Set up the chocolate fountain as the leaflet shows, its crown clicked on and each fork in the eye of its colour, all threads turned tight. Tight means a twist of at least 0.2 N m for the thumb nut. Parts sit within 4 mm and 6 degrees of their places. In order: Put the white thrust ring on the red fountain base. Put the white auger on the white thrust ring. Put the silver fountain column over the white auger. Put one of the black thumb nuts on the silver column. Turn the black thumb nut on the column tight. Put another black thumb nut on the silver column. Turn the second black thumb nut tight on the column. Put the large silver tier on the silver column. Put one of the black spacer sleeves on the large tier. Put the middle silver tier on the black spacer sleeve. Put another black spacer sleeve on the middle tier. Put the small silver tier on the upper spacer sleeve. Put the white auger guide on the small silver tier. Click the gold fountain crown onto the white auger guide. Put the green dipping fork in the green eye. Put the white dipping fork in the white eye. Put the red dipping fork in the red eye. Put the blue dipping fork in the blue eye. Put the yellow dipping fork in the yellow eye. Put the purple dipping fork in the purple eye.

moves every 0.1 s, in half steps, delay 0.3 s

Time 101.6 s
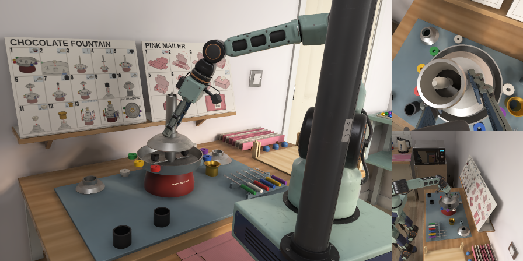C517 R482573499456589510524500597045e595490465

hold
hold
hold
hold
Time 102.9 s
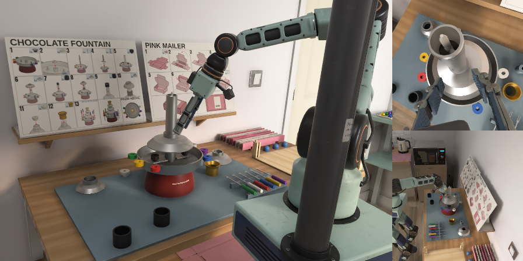C517 R492568493458590511525500597060e602486458

R448544388496508488500e402462487
R453544388496508494500e409472485
R451544387497506497500e407474480
R453544388499506497500e405478475
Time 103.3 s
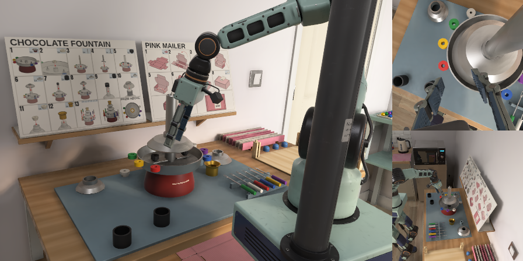C517 R484575469473596509531500595060e580473453

R451544385499506497500
R453540386497506497500
R455540389495506496500
R461548404495504496500e403520491
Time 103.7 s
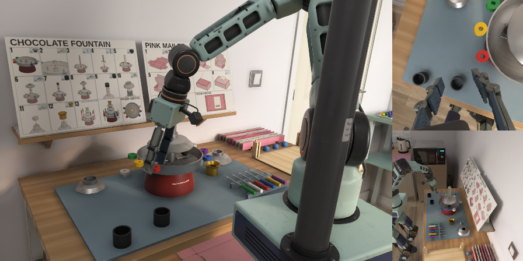C517 R475584448477597509536500593060e564468449

R469556424497502497500e411530498
R481550454
R491536479498500499500
R498520495
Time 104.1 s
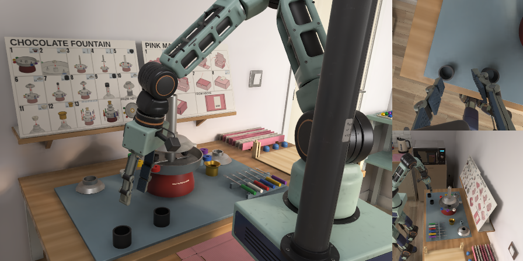C517 R465594425481598508540500592060e542469444

R498512499
R500506500
R500502500
hold
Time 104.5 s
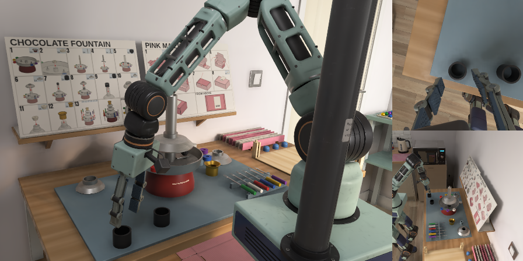C517 R463602418483598507541500591060e531474445

hold
R497514501
R495530502
R492542503
R492544505
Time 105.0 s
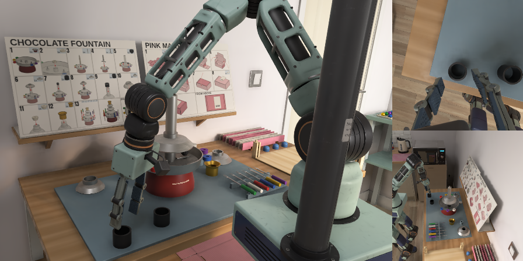C517 R463603418482598507541501591060e530475445

R492536503
R495528502
R497518501
R499510502
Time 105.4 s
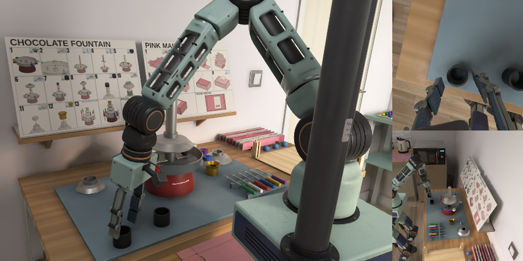C517 R461612419483598507541501591060e524479446

R497504501
hold
hold
R500500500500502500460
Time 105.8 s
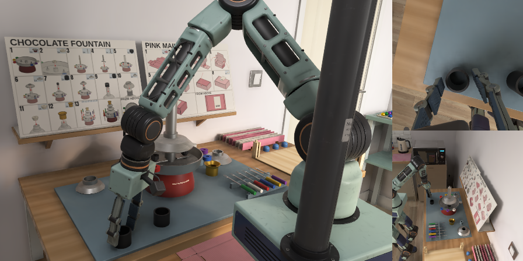C517 R461615420483598507541501591060e522481446

R500500500500502500460
R500500500500500500460
R500500500500500500460
R500500500499500502490
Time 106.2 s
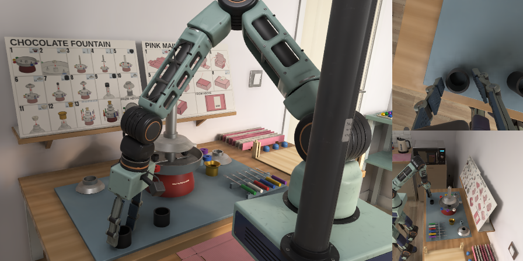C517 R460616420483598507541501591059e522481446

R500500500500500500490
R502500501500500500490
hold
hold
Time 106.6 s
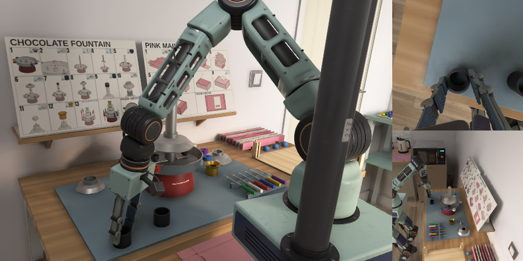C517 R460616420482598507541501591043e522481446

hold
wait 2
R500484500e510494502
R501464503e525484501
R505442515500506500500e545470500
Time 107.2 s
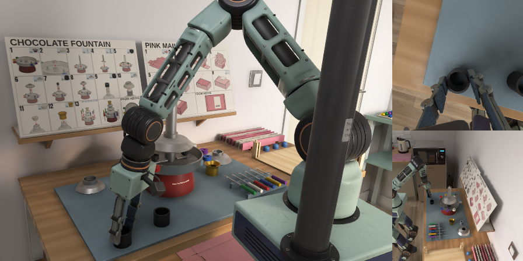C517 R461616420482598507541501591043e522481446

R509426531500512500500e563462498
R517416556500520500500e578460497
R524416578500526500500e585462496
R525416586499528497500e583466495
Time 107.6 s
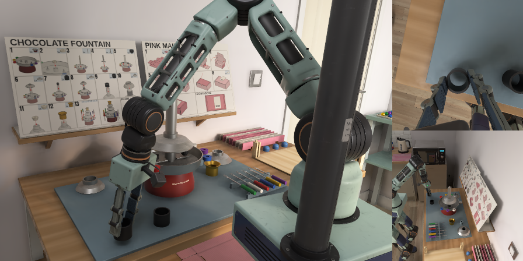C517 R461608421482598508543501590043e527477446

R522414588499526497500e576472492
R519408586501522498500e570478490
R516406583500516500500e562482489
R511404579500510500500e553488490
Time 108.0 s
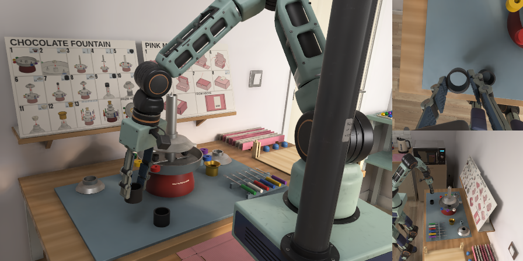C517 R465590436484598510558501582043e545469445

R509402578503508499500e543492495
R511402579503506499500
R514404582500506500500
R519410584500508500500
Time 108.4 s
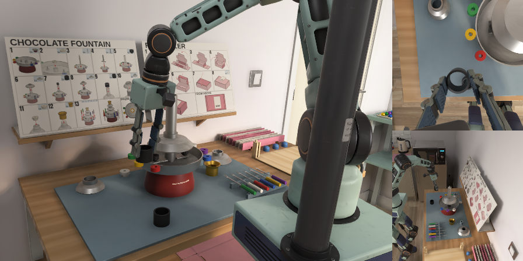C517 R469568455485598512568501574043e561464442

R523410586500510500500e519504505
R527414587503512499500e514506509
R530418590503514499500
R532426589500516500500
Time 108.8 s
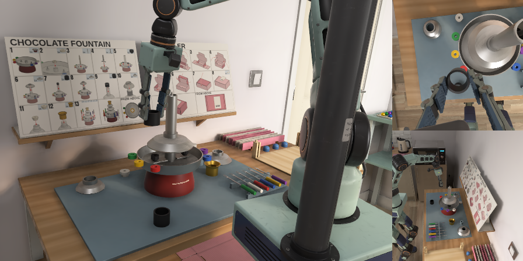C517 R472547473485598513571501570043e567464443

R533438583500514500500
R527476564503510499500
R518510543503508499500
R507526522
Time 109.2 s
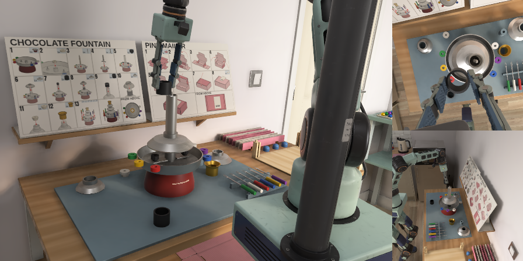C517 R478532489487598514577502564043e568465444

R503528510
R501520503
R500510500
R500504500
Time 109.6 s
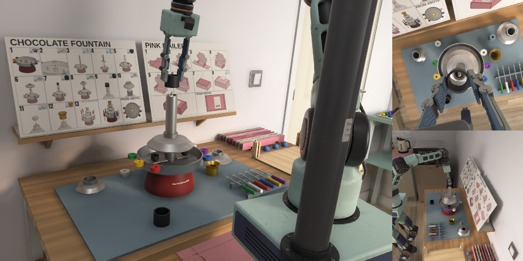C517 R482531499488598515581501559043e568467447

R500502500
R500502500
hold
hold
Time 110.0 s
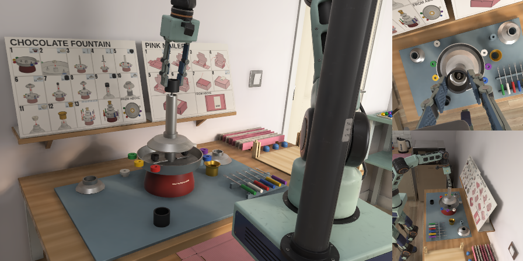C517 R482534499488598516581501559043e569467447

R500508500e502506507
R500514500e503506510
R500516500
R500512500
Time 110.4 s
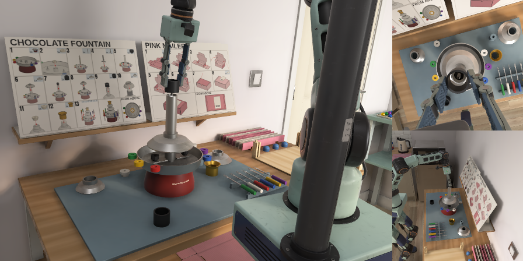C517 R482534499488598516581501559043e569467447

R500514500
R500522500
R500542500
R500562500
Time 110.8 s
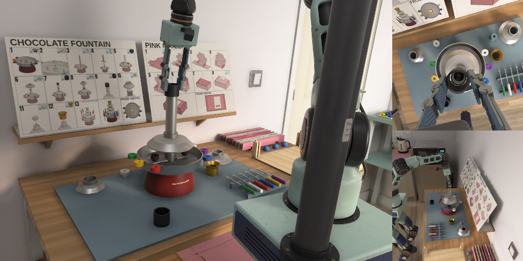C517 R482538499488598516581501559043e569468449

R500572500
R500574500e500516522
R500576500e499518525
R500570500500500500500e498516523
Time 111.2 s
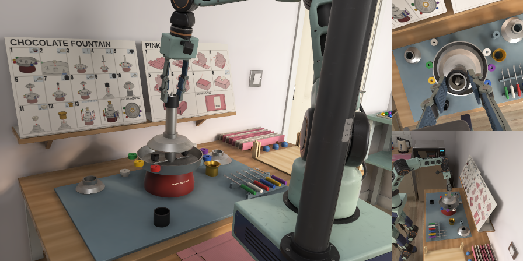C517 R482550499488598515581501559043e569470451

R500552500
R500534500
R501520498
R500510500
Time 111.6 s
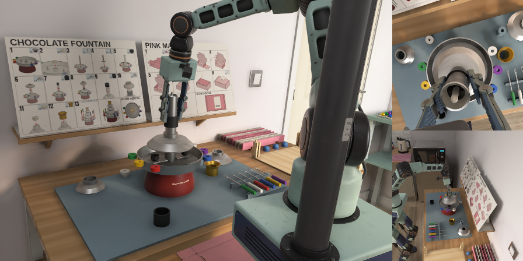C517 R482564499488598515581501559043e569473456

R500504500
R500502500500500500518
hold
hold
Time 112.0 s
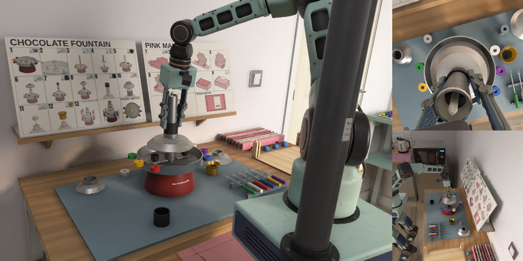C517 R482567499488598515581501559043e569474456

hold
hold
hold
R509492488
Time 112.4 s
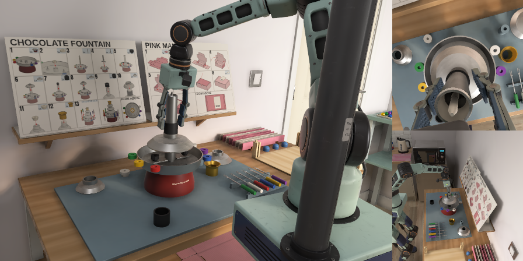C517 R482568499488598515581501559061e569474456

R520484475
R530476466
R541476466
R554486482498500499500e542484467
R567504504496500499500e547498484
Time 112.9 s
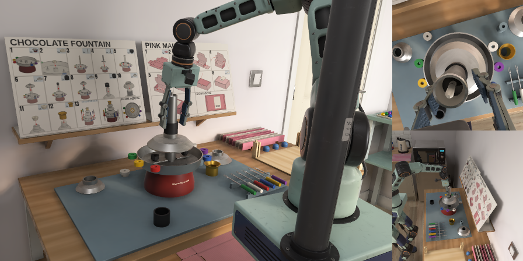C517 R485565495488598516581501559061e570471453

R574528543496502499500e543514510
R572546576496504499500e536530535
R566554598498506499500e528542549
R560552608501508498500e521546553
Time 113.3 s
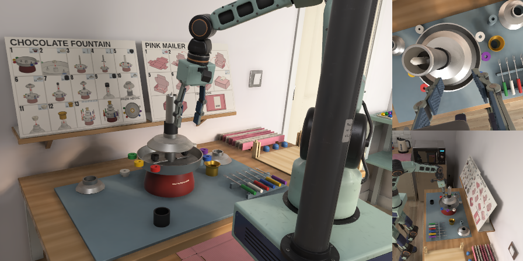C517 R497564494488598515581501559061e579467446

R551546609503510499500e510548553
R545544613503514499500e504550553
R541548616504518501500e497554552
R540552616504520501500e493558553
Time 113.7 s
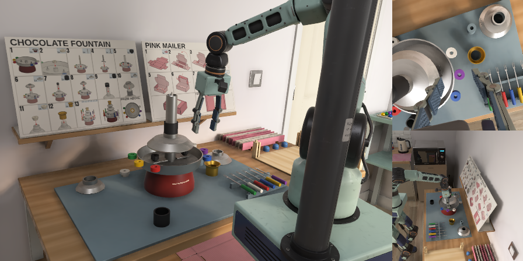C517 R512576518489598514584501554061e586478458

R538558613504524500500e484564554
R534562609504528500500e476568553
R529562599503524499500
R524558584503518499500
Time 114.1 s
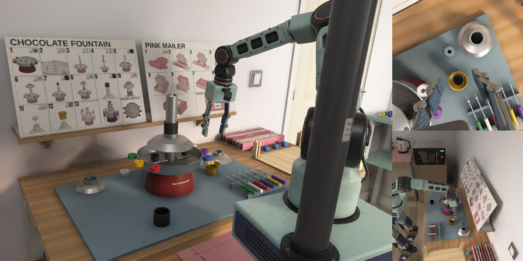C517 R520586539491598516590501543061e586488467

R514546559
R506530534504506501500
R502514518
R502506511
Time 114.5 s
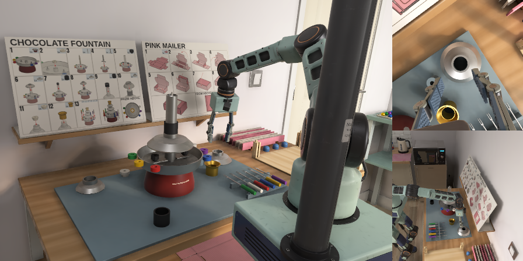C517 R527599559494598517596501529061e581503478

R500504506
hold
hold
hold
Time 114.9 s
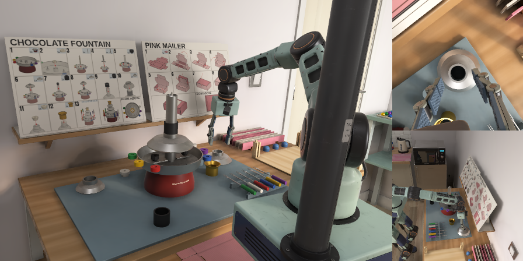C517 R527602562494598518596501527061e580508480

hold
R499512504
R498526506
R498536506501498498500
R499538508
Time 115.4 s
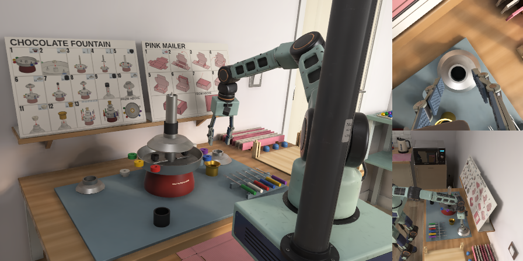C517 R527603562494598519596501527061e579508480

R500530506
R499522504
R499512502
R499508502
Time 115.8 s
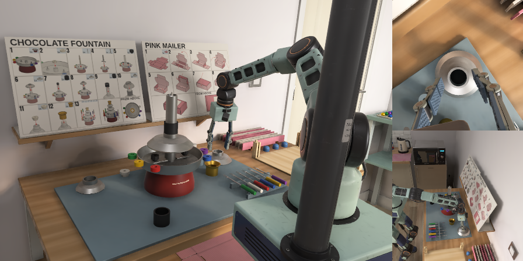C517 R527609564495598519596500528061e578512482

hold
R500502500
R500500500500500500460
R500500500500500500460
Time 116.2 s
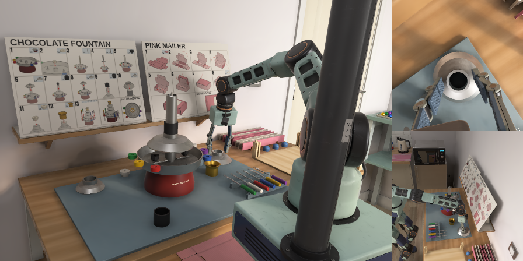C517 R527613564495598519596500528061e577514483

R500500500500500500460
R498500499500500500460
R500500500500500500490
R500500500500500500490
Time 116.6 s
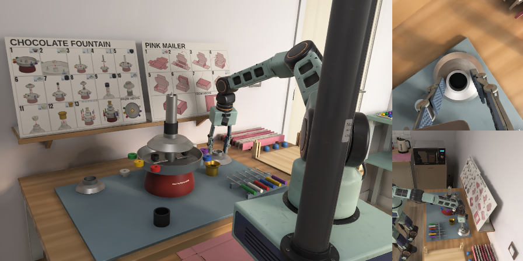C517 R527613564494598519596500528045e577514483

R500500500500500500490
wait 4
R500482500e507496498
R499460497
R492432486500498500500
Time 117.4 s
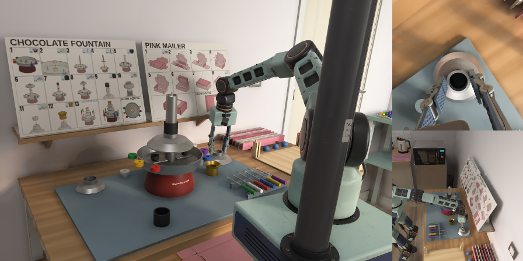C517 R527613564494598519596500528045e577514483

R485412473500496500500
R473398453500492500500
R465394435498488499500e510430463
R460394429498486499500e509434460
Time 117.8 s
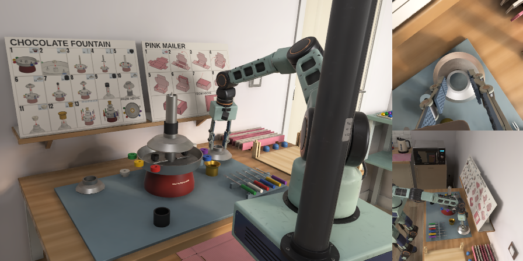C517 R526605563494598519596500528045e578510481

R462396430498488499500e504436456
R460396429497488501500e500440455
R460394431497488501500e497444456
R460392431498488499500e493448457
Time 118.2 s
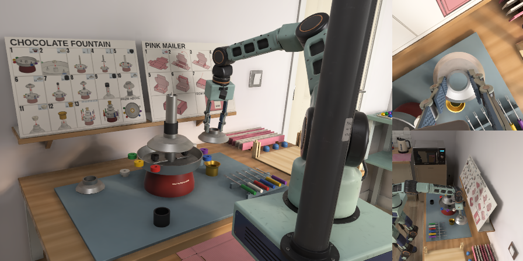C517 R518580549493598519593500537045e580490470

R462394432498488499500
R462394432498488499500
R459392433498490499500
R453396431500492500500e480466462
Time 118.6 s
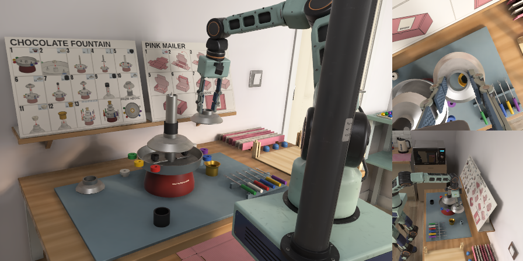C517 R511560536491598518590500544045e579481463

R446404428499492502500
R435418422499492502500
R425436420500490500500
R426466425500490500500
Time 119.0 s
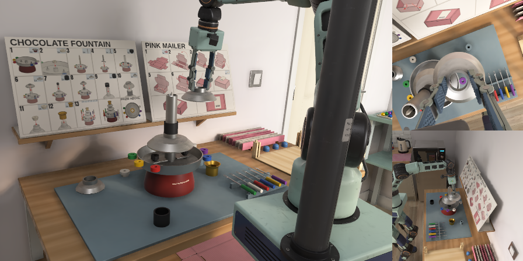C517 R502538522491598517586499551045e576472453

R437496440500492500500e474496495
R462530464499494502500
R482552485
R495550496
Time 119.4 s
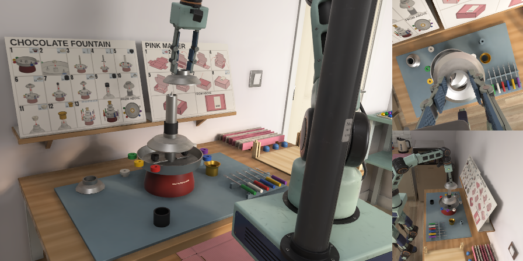C517 R487524505490598517582499557045e568467447

R500538500
R502524501
R502514501
R500504500
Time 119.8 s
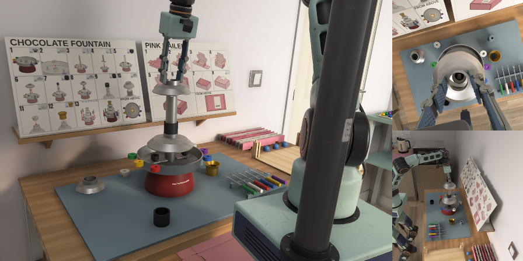C517 R481533500489598516581500559045e567467447

hold
hold
R501508498
R501514498499500497500
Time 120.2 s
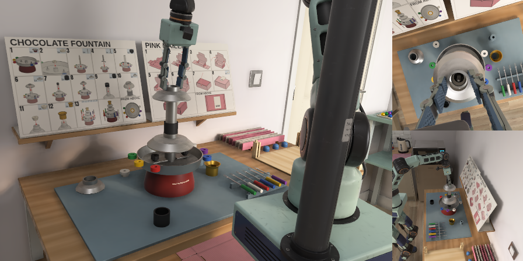C517 R482536500488598516581500559045e568468448

R500516500
R499512502
R500514500
R501518498
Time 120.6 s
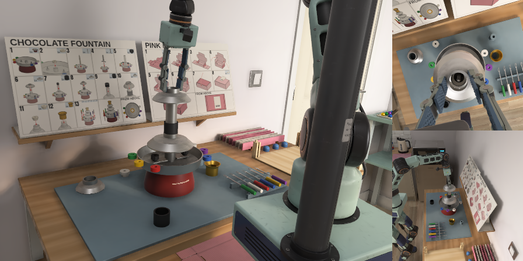C517 R482538500489598516581500559045e568468448

R500538500e507508511
R502558501e506512517
R499570502e504512517
R500568500e501512515
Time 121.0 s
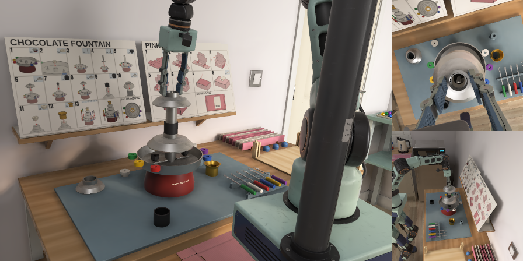C517 R481542500489598516581499559045e567468449

R501552498e501510513
R501534498
R500518500
R500510500
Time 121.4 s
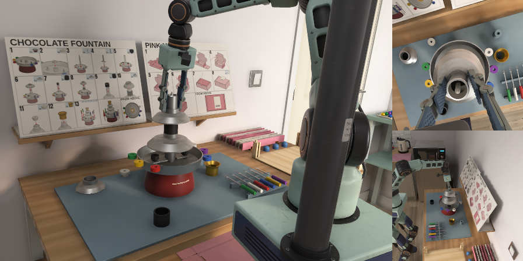C517 R482556500490598516581499559045e568471453

R500506500
R500504500499500502517
hold
R500500500500500500500
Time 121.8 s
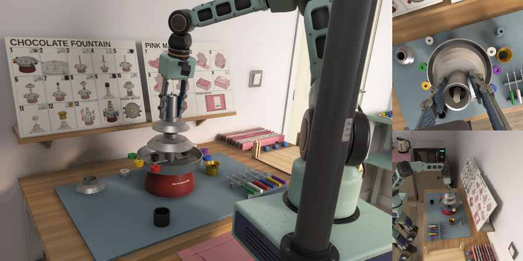C517 R482561500489598516581499559045e568472454

hold
hold
hold
R508492490
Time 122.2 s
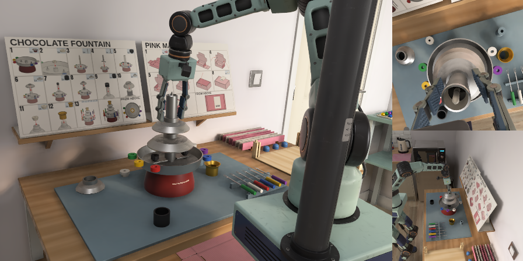C517 R482561499489598515581500559062e568472454

R516484476
R522478464
R523478455
R520486448500502500500
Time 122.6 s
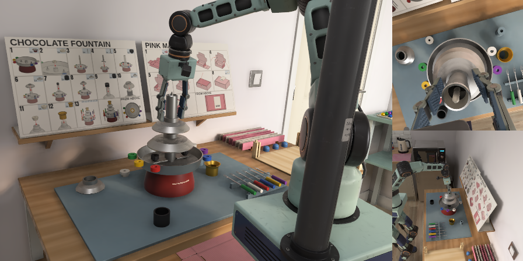C517 R482561499489598515581500559062e569471453

R510500440500504500500e509476459
R491526428498508499500e489484472
R475554420498510499500e470490482
R472572415500510500500e460492487
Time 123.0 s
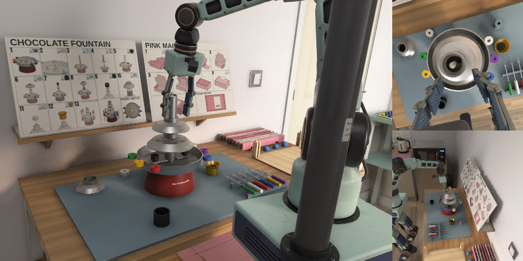C517 R487557490489598516581500558062e572465444

R482580412500508500500
R495584412
R505588414497502501500
R506592421497506501500
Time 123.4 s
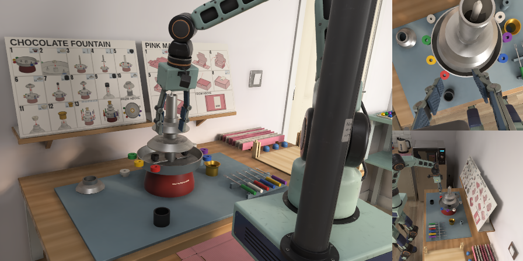C517 R483569470490598517586500552062e565462438

R502594428499508502500e442514512
R497588439500508500500
R497572452500508500500
R498546465499506502500
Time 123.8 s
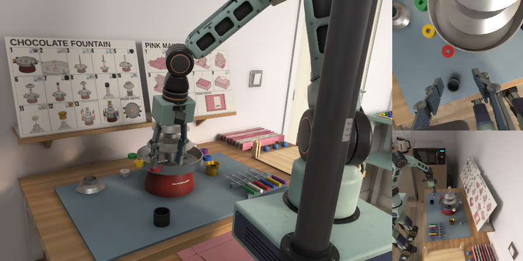C517 R483586454491598517587500549062e558462437

R498524476499504502500
R501510485
R499504491
R500502496
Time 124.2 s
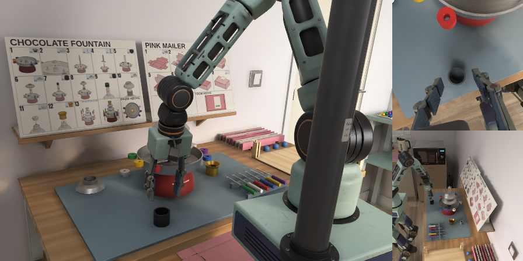C517 R483602443492598517590500544062e544466439

R501500498
R501500498
hold
hold
